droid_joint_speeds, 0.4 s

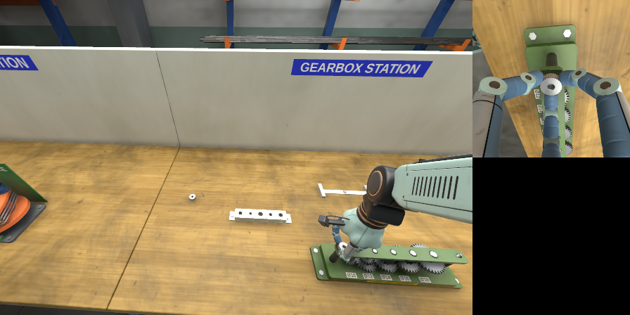R joints 13 -4 132 3 43 19, 291 -69 126, 0 0 -100, 83 -56 0, 21, tips 0 -19 146, 16 10 146, -16 9 146. Torso joints 250. Base. Camera 58 215 646, 75 4 -66, 6 -100 0

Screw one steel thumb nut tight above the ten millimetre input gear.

[-0.01, 0.00, 0.00, -0.02, -0.01, 1.99, 0.95, 0.000, 0.000, 0.000, 0.000, 0.000, 0.000, 0.000, 0.000, 0.000, 0.000, 0.000, 0.000, 0.000]
